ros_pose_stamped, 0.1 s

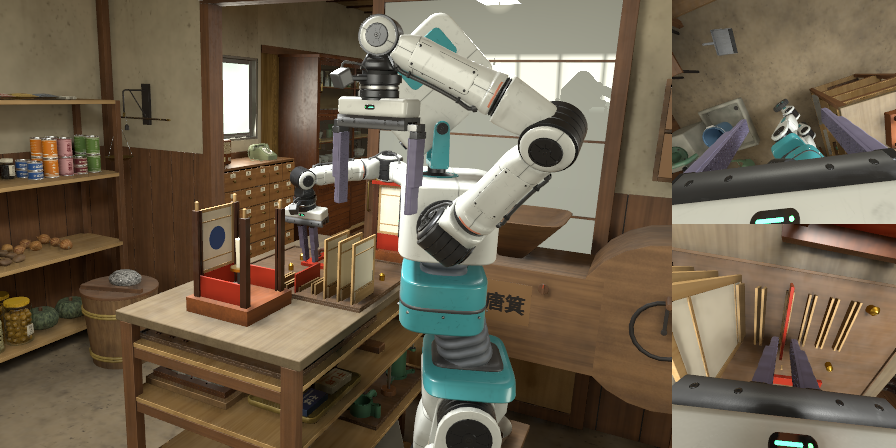R 428 -382 101, -7 -20 -98, 94 -34 0, 21. L 180 400 431, 0 0 -100, 87 -50 0, 128. Base. Camera 111 1350 604, 13 -97 -22, -99 -14 3
right_pose: {position: {x: 0.4277, y: -0.3819, z: 0.1006}, orientation: {x: 0.815, y: 0.570, z: -0.086, w: 0.062}}
right_gripper: {position: 0.0208}
left_pose: {position: {x: 0.1796, y: 0.3997, z: 0.4308}, orientation: {x: 0.866, y: 0.499, z: -0.001, w: 0.002}}
left_gripper: {position: 0.1280}
base: {forward: 0.0000, left: 0.0000, turn_left: 0.000}

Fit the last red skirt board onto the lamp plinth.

right_pose: {position: {x: 0.4276, y: -0.3819, z: 0.0911}, orientation: {x: 0.814, y: 0.571, z: -0.086, w: 0.062}}
left_pose: {position: {x: 0.1795, y: 0.3996, z: 0.4309}, orientation: {x: 0.866, y: 0.499, z: -0.001, w: 0.002}}
